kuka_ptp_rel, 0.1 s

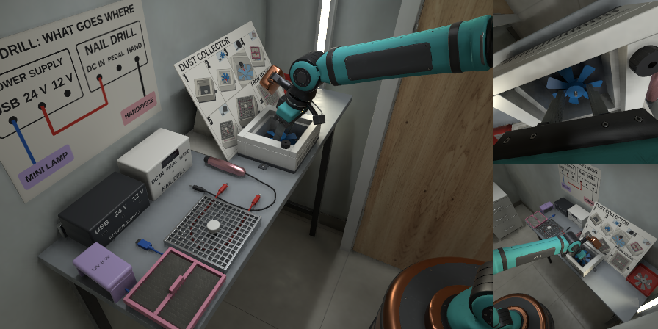R joints 24 2 111 0 49 0, 664 -271 51, 29 -13 -95, 41 91 0, 41. Camera 564 585 621, 18 -76 -63, -97 -23 -1

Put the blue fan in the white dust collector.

PTP_REL {A1 -0.33, A2 -0.66, A3 -0.58, A4 0.11, A5 1.49, A6 -1.27}
GRIP(36.2)
